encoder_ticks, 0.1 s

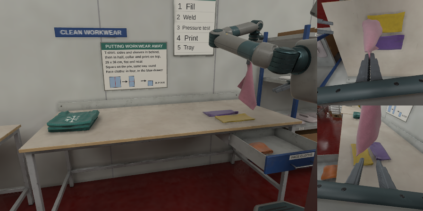R joints 57 71 -72 119 126 -29 -60, 543 -188 1016, 28 87 -40, 95 -31 0, 37. L joints 108 22 -79 101 97 -97 -94, 592 34 1230, 24 -7 -97, -8 99 -9, 3. Torso joints 743. Base. Camera -725 997 1285, 95 -19 -24, -20 -98 -2
2692,2854,1226,3399,3486,1717,1371,37,3282,2302,1147,3201,3153,939,977,3,743,0,0,2048

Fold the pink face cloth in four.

2692,2854,1226,3399,3486,1717,1371,37,3275,2323,1157,3246,3123,959,899,4,743,0,0,2048
